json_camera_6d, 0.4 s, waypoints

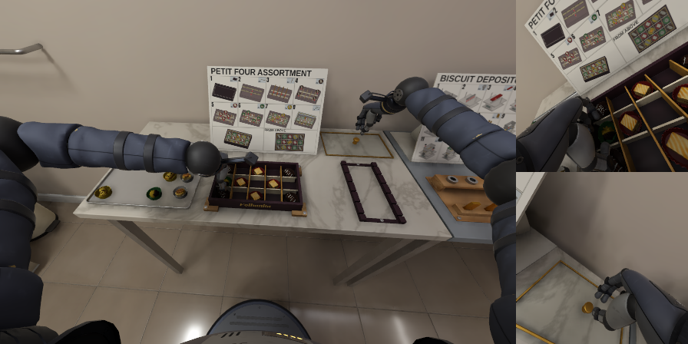R 404 -165 707, 0 67 75, 7 -74 66, 14, tips 15 32 124, 24 62 125, 7 61 125, -10 40 66, -21 39 59. L -108 24 595, 0 67 74, 9 74 -67, 28, tips 15 -17 107, 16 -77 108, 6 -45 66, -10 -42 58, -22 -40 53. Base. Head 2 48. Camera 491, 0 -67 -74
{"right": {"position": [0.404, -0.165, 0.707], "rotation": [-0.998, -0.052, 0.046, 0.069, -0.745, 0.664], "gripper": 0.014, "thumb": [0.015, 0.032, 0.124], "index": [0.024, 0.062, 0.125], "middle": [0.007, 0.061, 0.125], "ring": [-0.010, 0.040, 0.066], "little": [-0.021, 0.039, 0.059]}, "left": {"position": [-0.108, 0.024, 0.595], "rotation": [0.996, -0.064, 0.058, 0.087, 0.742, -0.665], "gripper": 0.028, "thumb": [0.015, -0.017, 0.107], "index": [0.016, -0.077, 0.108], "middle": [0.006, -0.045, 0.066], "ring": [-0.010, -0.042, 0.058], "little": [-0.022, -0.040, 0.053]}, "base": [0.000, 0.000, 0.000], "head": [0.040, 0.837]}

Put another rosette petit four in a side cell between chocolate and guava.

{"right": {"position": [0.404, -0.165, 0.707], "rotation": [-0.998, -0.052, 0.046, 0.069, -0.745, 0.664], "gripper": 0.014, "thumb": [0.015, 0.032, 0.124], "index": [0.024, 0.062, 0.126], "middle": [0.007, 0.061, 0.125], "ring": [-0.010, 0.040, 0.066], "little": [-0.021, 0.039, 0.059]}, "left": {"position": [-0.172, 0.019, 0.571], "rotation": [0.997, -0.056, 0.053, 0.078, 0.743, -0.665], "gripper": 0.029, "thumb": [0.016, -0.016, 0.107], "index": [0.016, -0.077, 0.108], "middle": [0.006, -0.044, 0.074], "ring": [-0.010, -0.042, 0.063], "little": [-0.022, -0.040, 0.057]}, "base": [0.000, 0.000, 0.000], "head": [0.039, 0.837]}
